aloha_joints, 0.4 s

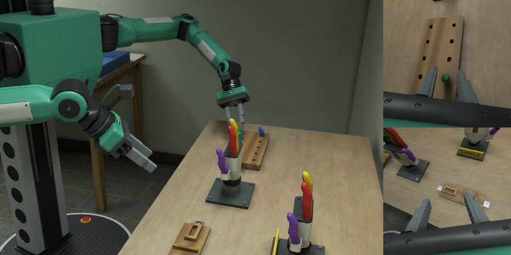R joints 87 65 -84 105 -86 49 -6, 662 -279 1008, 50 49 -71, 70 -71 0, 58. L joints 83 75 -101 108 -76 33 -63, 592 337 866, 44 -54 -72, -90 -23 -37, 34. Torso joints 580. Base. Camera 1161 -931 1431, -47 79 -39, 86 51 1
[1.454, 1.304, -1.760, 1.877, -1.322, 0.582, -1.104, 0.30, 1.520, 1.133, -1.465, 1.828, -1.501, 0.853, -0.106, 0.53, 0.580, 0.000, 0.000, 0.000]

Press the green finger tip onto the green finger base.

[1.394, 1.269, -1.761, 1.814, -1.289, 0.539, -1.175, 0.30, 1.520, 1.133, -1.465, 1.830, -1.502, 0.853, -0.105, 0.53, 0.580, 0.000, 0.000, 0.000]
